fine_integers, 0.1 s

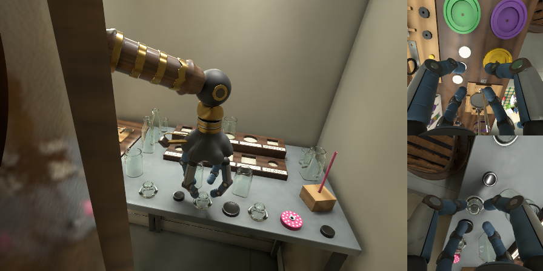R 394 -186 73, 0 0 -100, 85 -52 0, 53, tips 0 -36 179, 36 0 178, 0 37 179, -36 0 179. L 574 355 167, 0 0 -100, -71 -71 0, 59, tips 0 39 179, 40 0 179, 0 -39 179, -39 0 179. Base. Camera -99 -190 493, 88 3 -47, 7 -99 7
39425,-18581,7290,-27375,-15314,-11,5302,0,-3609,17915,3590,5,17834,-30,3654,17862,-3614,-21,17886,57431,35451,16690,29007,-12052,-35,5892,0,3920,17852,3958,-1,17887,-1,-3932,17887,-3933,2,17885,0,0,0

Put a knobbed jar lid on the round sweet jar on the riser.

39404,-18570,6850,-27378,-15316,12,5337,0,-3600,17915,3601,5,17829,-31,3667,17858,-3569,-22,17888,57407,35492,16702,29009,-12049,-31,5893,0,3942,17861,3994,-1,17899,-1,-3966,17898,-3968,2,17897,4,-2,-1
